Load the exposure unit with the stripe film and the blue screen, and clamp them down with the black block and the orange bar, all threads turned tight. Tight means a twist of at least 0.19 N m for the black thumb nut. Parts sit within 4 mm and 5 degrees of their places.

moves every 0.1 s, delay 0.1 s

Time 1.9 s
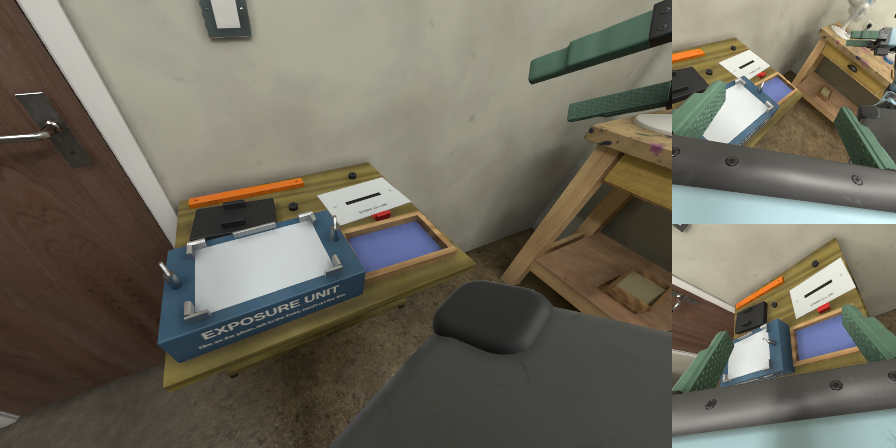C542 R559520325445548568582543537110e641550272 L450513274565528571576478439110e396570221 E460542

hold
R500498500e501497497 L500497500e497496496
R501492499e502489493 L500491499e492487489
R501484499e503481491 L500484499e490478484
R500478499e503475493 L501478499e491472483
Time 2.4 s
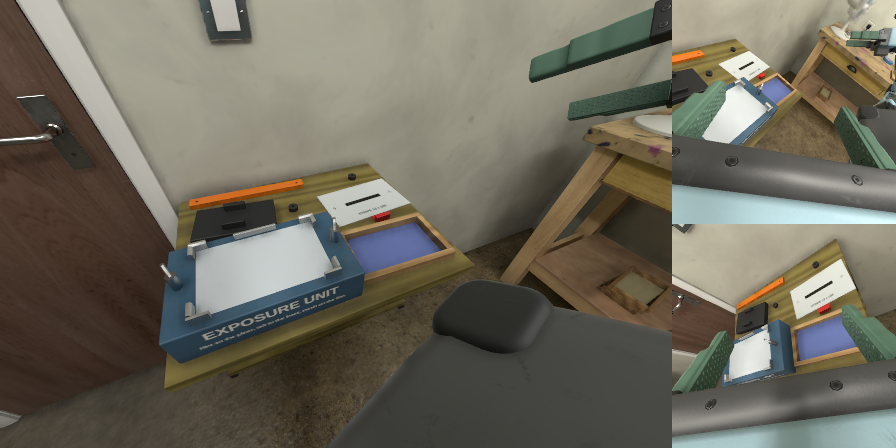C542 R559520326445548568582543537110e641550271 L450513275565528571576478439110e392569218 E460542

R500474500e503472496 L500473499501500500500e492467485
R500475500e502474498 L500475500e494470488
R500478500501500501500e502478498 L500478500e496474491
R500479500e502480498 L500480500e498476492
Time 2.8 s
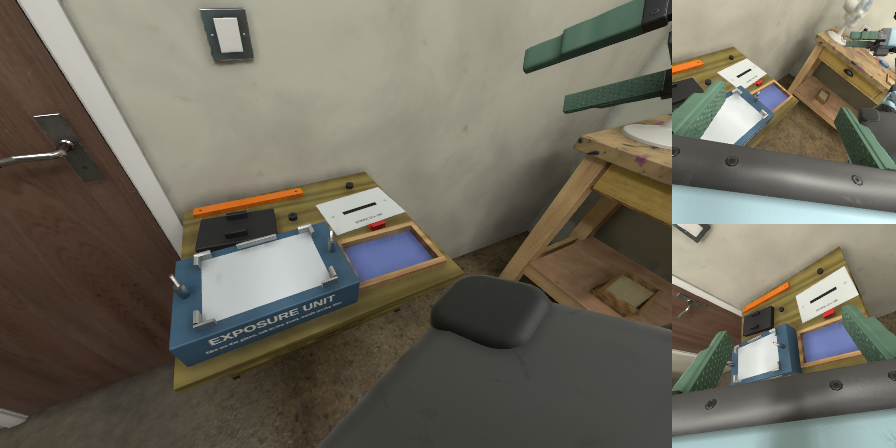C542 R557518328444547569582543537110e640547271 L448511277565528571576479439110e388565215 E460542

R500480500500500500500e502478498 L500480500e498476491
R500481500e502478499 L500481500e499477491
R500480500e502477498 L499479500e499475491
R500479500e502476498 L499479500e499474490
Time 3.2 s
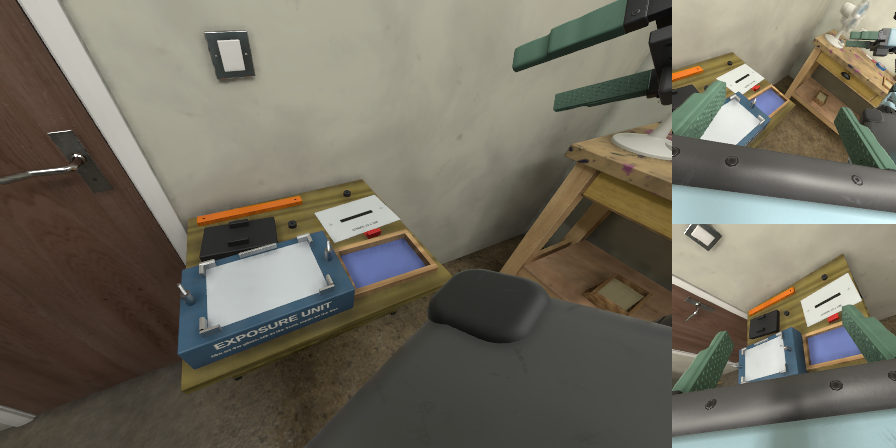C542 R555519330444547569582543537110e639547273 L446511279565528571576479439110e385564213 E460542

R500480500e503475497 L499481500e499475489
R499484501e503477495 L499485501e499478487
R499491501e503481493 L499492501e499484487
R499498501499500499500e502490495 L499499501e500494492
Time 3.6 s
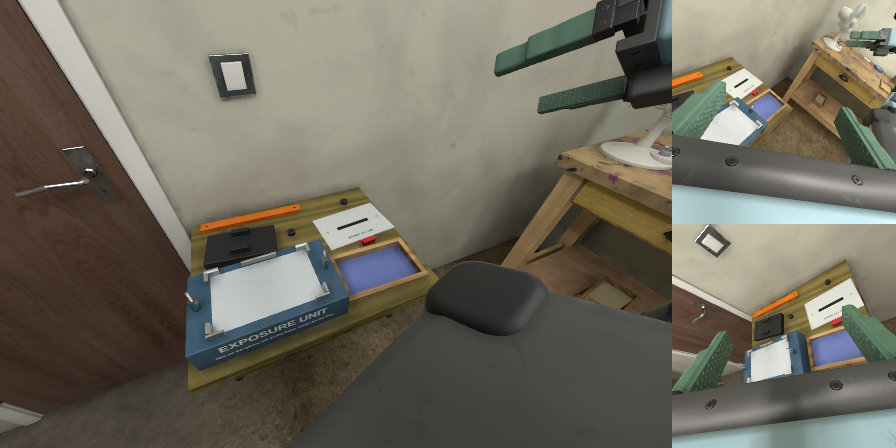C542 R553522333444547568582543537110e638546273 L444515282565528571576479439110e383564210 E460542

L499501501499500500500e499499497
hold
hold
hold
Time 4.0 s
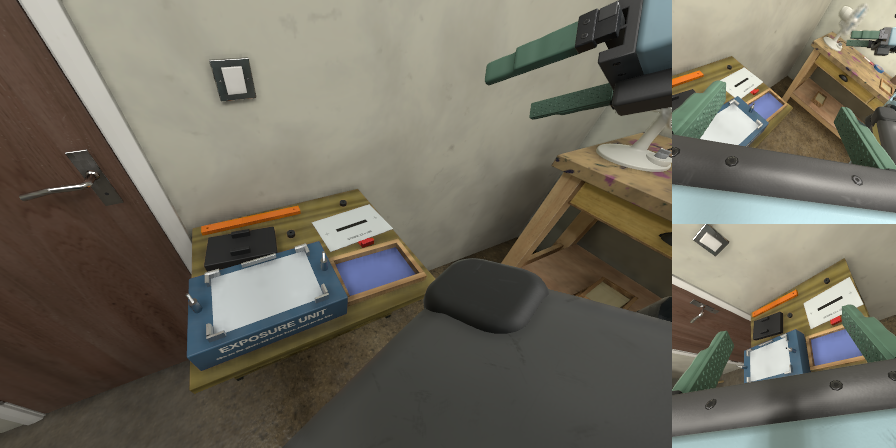C542 R553522333445548568583543537110e638545273 L444515282565529570576478439110e383563209 E460542

R499507506500500499460
R498514512500499498460
R497518516500499497460
R496521518500499497468
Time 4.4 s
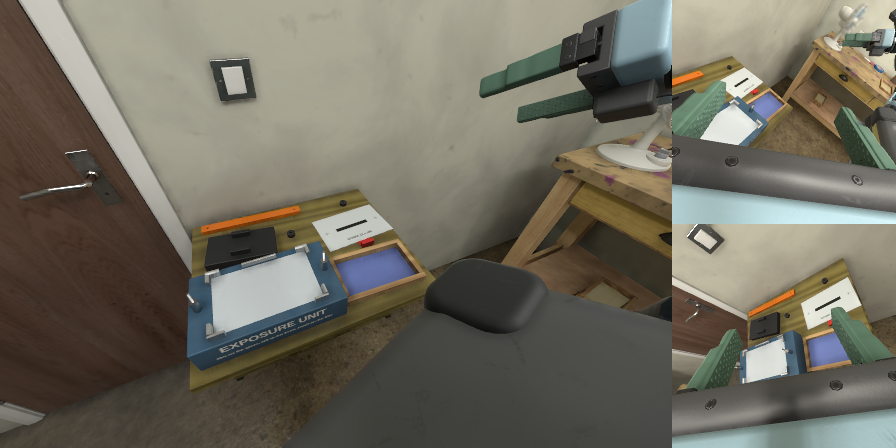C542 R552528338446550568584540538068e638546273 L444515282565529570576478439110e383563210 E460542

R494528524499499496500
R493535530499498494500
R492540533499498493500 L500500500
R491543533499498493500
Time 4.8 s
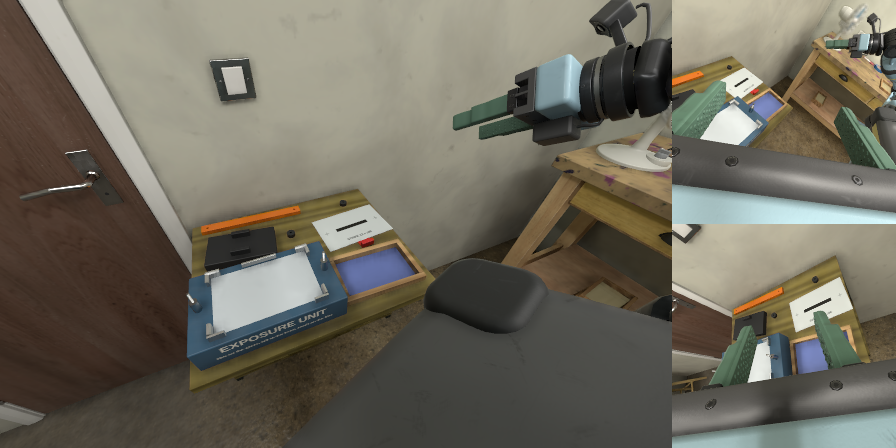C542 R549542350448555565585534539058e638544277 L444515282565529570576478439110e383563210 E460542

R491544532499498493500e495496522
R490545531499498493500
R489545529499499493500
R488546527499499493500
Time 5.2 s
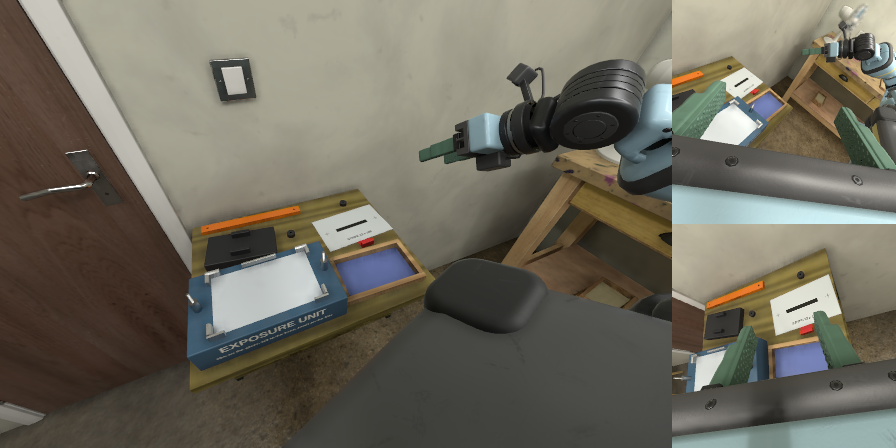C542 R544561363452561563587526541058e635541287 L444515282565529570576478439110e382563209 E460542

R486548524499498492500
R484549521499498492500e486505534
R483550517499499492500
R482550513499499492500
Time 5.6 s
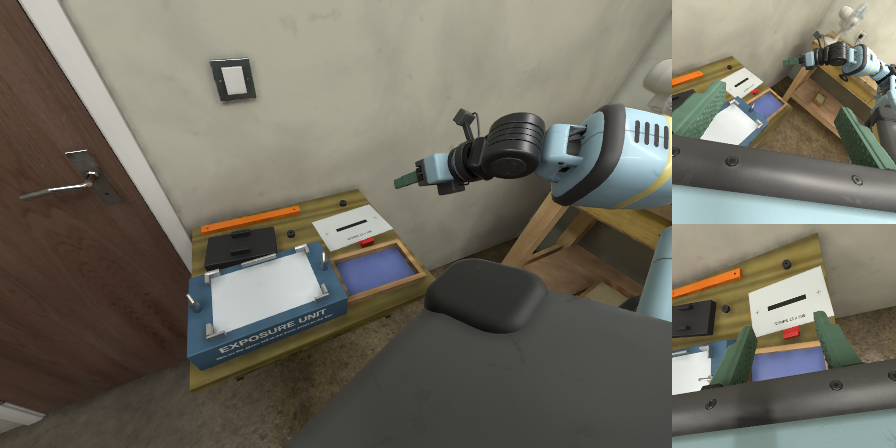C542 R537585373459568560589515543058e628542302 L444515282565529570576478439110e382563209 E460542

R481551508498499491500
R480550505498499491500
R479549502499499492500
R480547500499499492500
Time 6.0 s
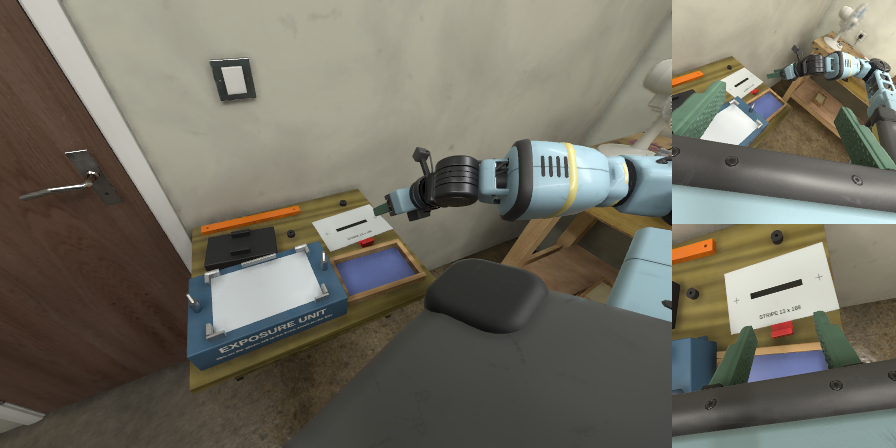C542 R528607375467575558590505544058e618547317 L444515282565529570576478439110e383563210 E460542

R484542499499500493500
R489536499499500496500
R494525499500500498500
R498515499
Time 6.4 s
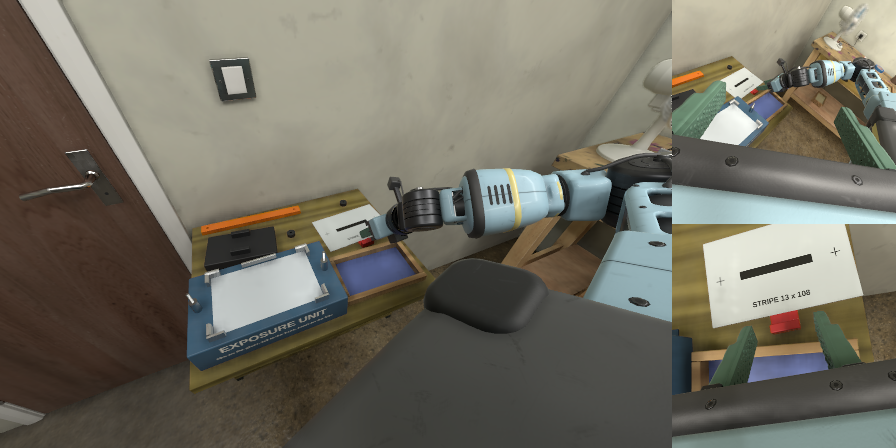C542 R523621375472577557590500544058e610553324 L444515282565529570576478439110e383563210 E460542

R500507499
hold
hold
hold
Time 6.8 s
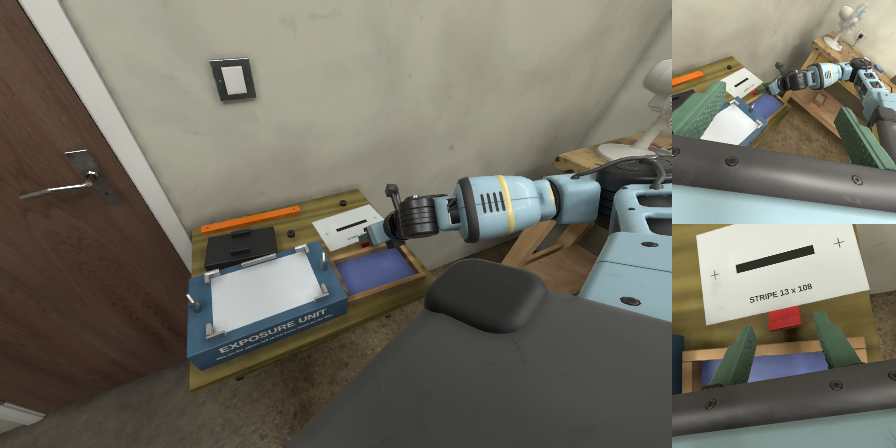C542 R523622375472577557590500544058e610554325 L444515282565529570576478439110e383563210 E460542

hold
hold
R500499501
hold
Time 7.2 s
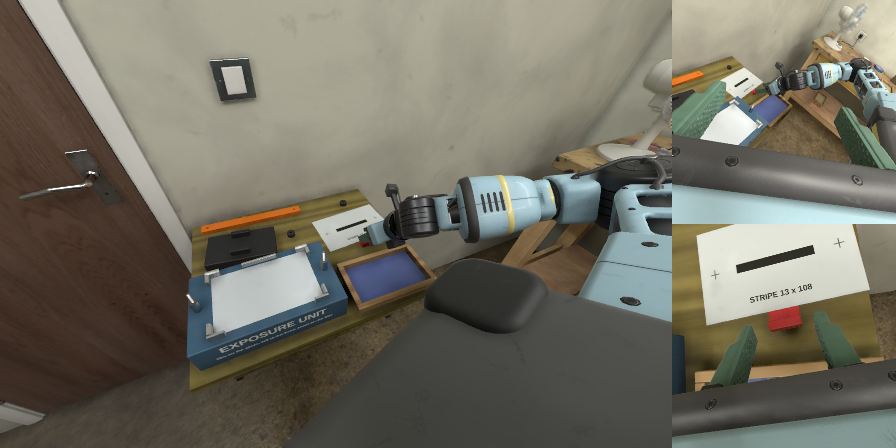C542 R523622375472577557590500544058e610554325 L444515282565529570576478439110e383563210 E460542

hold
hold
R498504502
R496509505
R495516507
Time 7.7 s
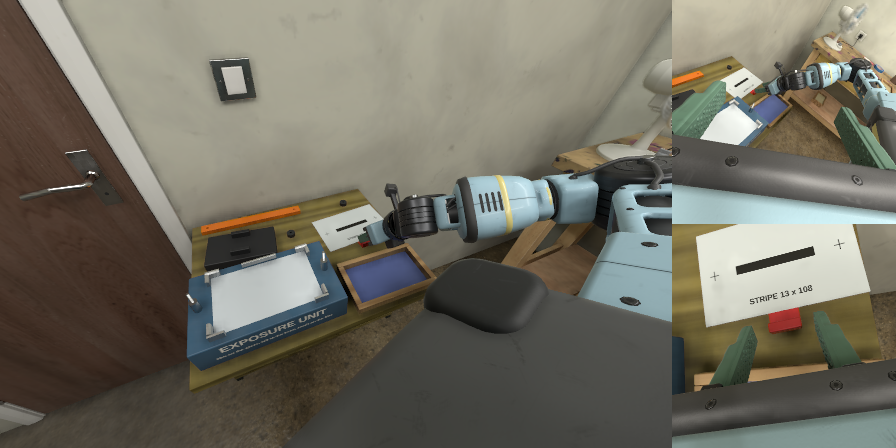C542 R522624376472577557590500544058e608555326 L444515282565529570576478439110e382563210 E460542

R496520508
R497518506
R498513504500500501500e495501504
R499507501
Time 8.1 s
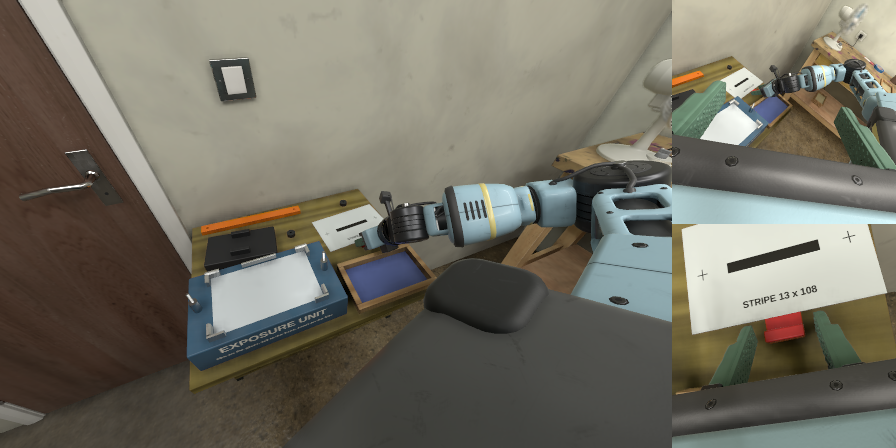C542 R521631379471577557590501544058e605557328 L444515282565529570576478439110e382563210 E460542

R500501501500500500500
hold
R500500500500500500460
R500500500500500500460
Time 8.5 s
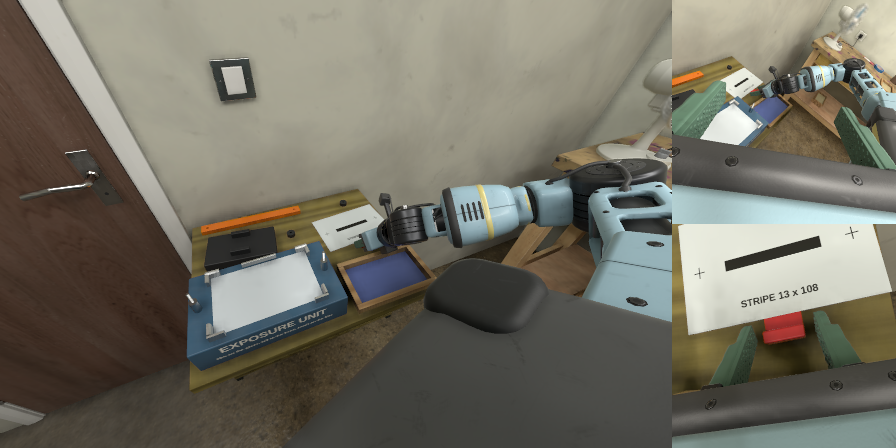C542 R521631379471577557590501544046e605557328 L444515282565529570576478439110e383563210 E460542

R500500500500500500460
R500500500500500500460
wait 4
R500501499
hold
hold
R500501500
hold
R500500500
R500496500
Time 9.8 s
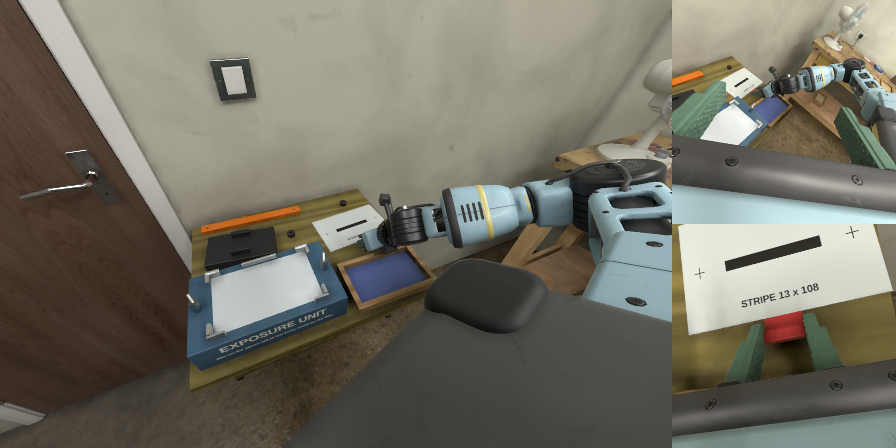C542 R521631379471577557590501544039e605557328 L444515282565529570576478439110e383563210 E460542

R500490500
R499478500
R498468499
R494458496
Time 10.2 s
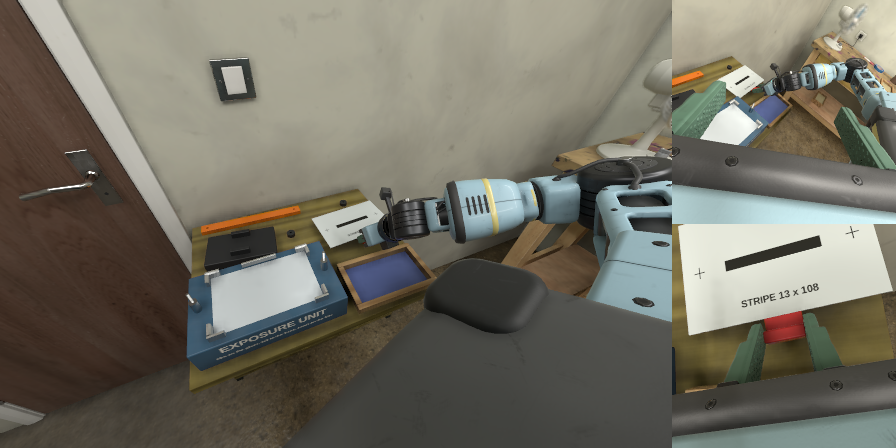C542 R520621378471577557590501544039e607555327 L444515282565529570576478439110e383563210 E460542

R491453493
R485453488
R480456482500501500500
R473462476
